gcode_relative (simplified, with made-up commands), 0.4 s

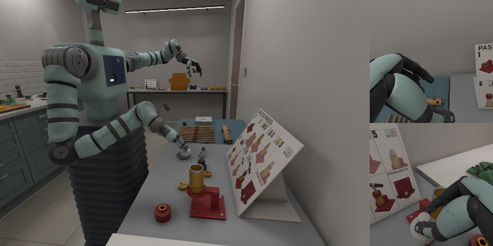R 425 -215 202, 56 34 -75, 51 -86 -1, 6, tips 13 25 105, 14 49 106, 5 38 53. L 438 201 441, 24 -43 -87, -87 -50 0, 34, tips 13 -7 105, 13 -71 105, 5 -36 62. Base. Camera 509 -828 499, -12 94 -32, 99 13 -2

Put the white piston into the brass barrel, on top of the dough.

T1 G91 G1 X35.7 Y-66.5 Z11.6 A-0.2 B0.2 C-11.6 S0.0
